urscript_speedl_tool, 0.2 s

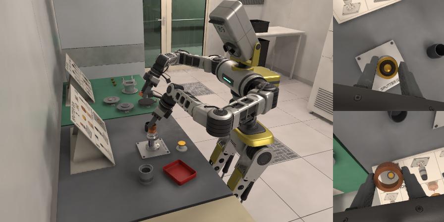R -125 540 1291, -50 84 -19, 29 -4 -96, 47. L -65 585 1050, -50 85 18, 33 0 94, 37. Base. Camera 740, 0 45 90, 100 0 0

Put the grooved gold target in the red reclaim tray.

speedl(in_tool([0.000, 0.000, 0.000, 0.00, 0.00, 0.00]), a=5) # right
rq_move(170) # right
speedl(in_tool([-0.081, -0.087, -0.093, 0.05, 0.00, -0.08]), a=5) # left
rq_move(192) # left
set_base([0.000, 0.000, 0.00])
